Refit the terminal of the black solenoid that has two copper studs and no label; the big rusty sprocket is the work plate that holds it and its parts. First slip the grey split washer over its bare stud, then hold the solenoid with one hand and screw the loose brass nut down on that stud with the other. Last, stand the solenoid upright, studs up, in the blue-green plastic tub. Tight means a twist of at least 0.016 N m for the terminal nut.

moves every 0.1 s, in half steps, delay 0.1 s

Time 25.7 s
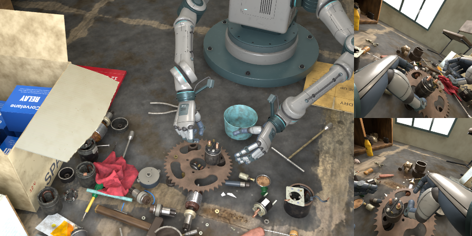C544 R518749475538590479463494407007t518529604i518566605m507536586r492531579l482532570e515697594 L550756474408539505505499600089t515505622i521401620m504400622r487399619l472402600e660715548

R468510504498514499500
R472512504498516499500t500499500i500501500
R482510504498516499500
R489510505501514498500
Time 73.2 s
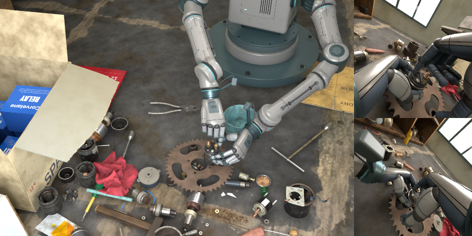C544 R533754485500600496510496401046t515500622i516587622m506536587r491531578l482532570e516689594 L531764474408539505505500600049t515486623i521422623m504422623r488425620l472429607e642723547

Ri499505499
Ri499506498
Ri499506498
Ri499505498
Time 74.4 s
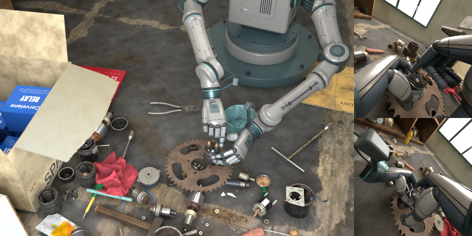C544 R533755486500600496510496401050t515500622i515595621m506536587r491531578l482532570e516688594 L531764474408539505505500600049t515486623i521422623m504422623r488425620l472429607e642723547

R487502488
R485502489
R484502491i499499500
R486502492
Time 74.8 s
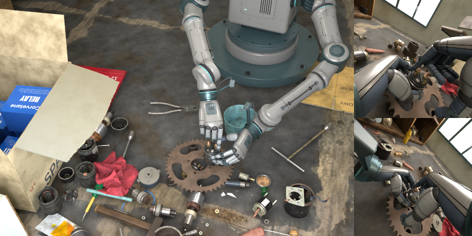C544 R531755483500600496510496401051t515500622i516597621m506536587r491531578l482532570e517692593 L531764474408539505505500600049t515486623i521422623m504422623r488425620l472429607e642723547

R495502494i499497501
R506502492
R516500495i499498501
R523500502i500499500
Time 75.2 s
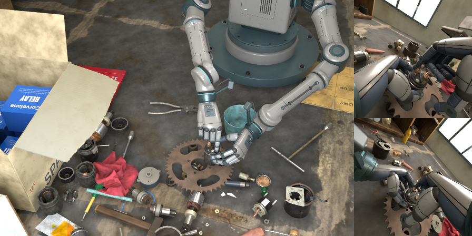C544 R530756482500600496510496401050t515500622i515594621m506536587r491531578l482532570e520694592 L531764474408539505505500600049t515486623i521422623m504422623r488425620l472429607e642723547

R525498511i500501500
R516498519
R507498520e473480513
R495500514e477494511
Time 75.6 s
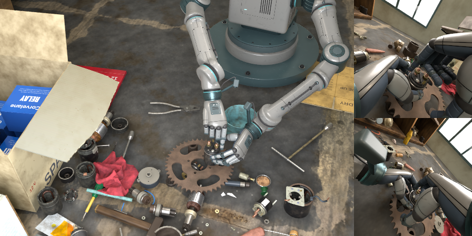C544 R534755484500600496510496401050t515500622i515595621m506536587r491531578l482532570e518690593 L531764474408539505505500600049t515486623i521422623m504422623r488425620l472429607e642723547

R488502503e490504503
R486500492e505510496
R485502487
R484502488
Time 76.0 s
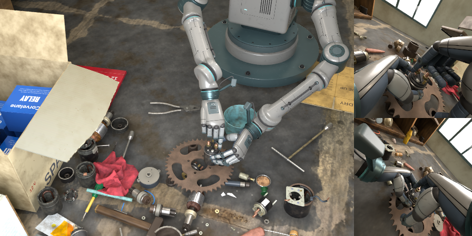C544 R532755484500600496510496401050t515500622i516595621m506536587r491531578l482532570e516690594 L531764474408539505505500600049t515486623i521422623m504422623r488425620l472429607e642723547

R483502493i499499500
R486502492
R495502494i499497501
R506502492
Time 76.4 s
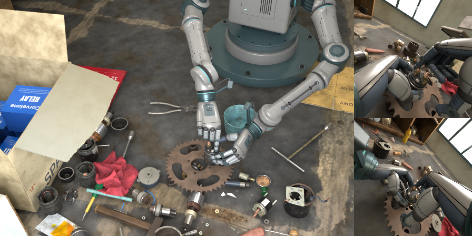C544 R530756482500600496510496401051t515500622i515596621m506536587r491531578l482532570e518694593 L531764474408539505505500600049t515486623i521422623m504422623r488425620l472429607e642723547

R516500495i500497501
R523500502i500499500
R525498511
R516498519i500501500
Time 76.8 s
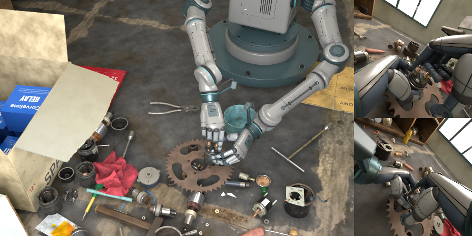C544 R533756482500600496510496401049t515500622i515593621m506536587r491531578l482532570e520694592 L531764474408539505505500600049t515486623i521422623m504422623r488425620l472429607e642723547

R507498520
R495500514
R488500503
R483502493
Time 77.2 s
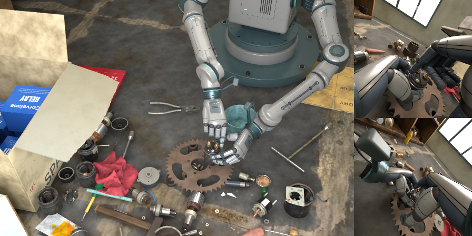C544 R534756486500600496510496401050t515500622i515594621m506536587r491531578l482532570e516689594 L531764474408539505505500600049t515486623i521422623m504422623r488425620l472429607e642723547

R485502487
R484502488
R483500493i499500500
R485502494
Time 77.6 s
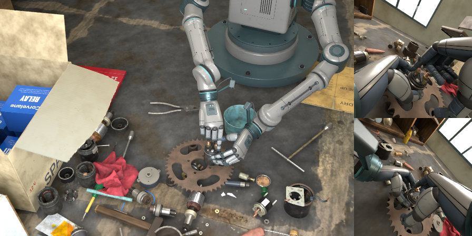C544 R531756483500600496510496401051t515500622i516596621m506536587r491531578l482532570e517692593 L531764474408539505505500600049t515486623i521422623m504422623r488425620l472429607e642723547

R493502492
R506502492i499497501
R516500495
R523498502i500499500
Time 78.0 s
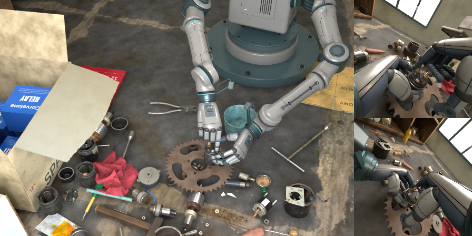C544 R531756482500600496510496401050t515500622i515595621m506536587r491531578l482532570e519695593 L531764474408539505505500600049t515486623i521422623m504422623r488425620l472429607e642723547

R525498511
R517498517 Lm501513497r500507499
R509500519
R502500511
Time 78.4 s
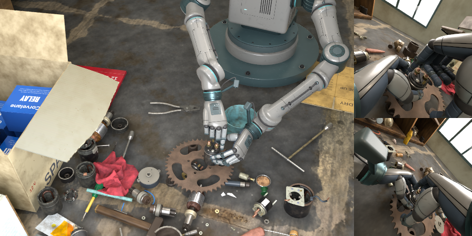C544 R535756484500600496510496401050t515500622i515594621m506536587r491531578l482532570e518691593 L531764474408539505505500600049t515486623i521422623m504422623r488425620l472429607e642723547

hold
hold
R491498498
R485498494
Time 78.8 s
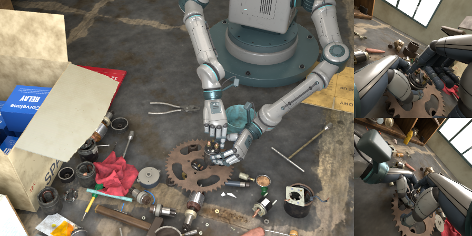C544 R535756485500600496510496401050t515500622i515594621m506536587r491531578l482532570e517689594 L531764474408539505505500600049t515486623i521422623m505422623r488425620l472429607e642723547

R481498489
R479500487
R476498495
R475500504i499499500
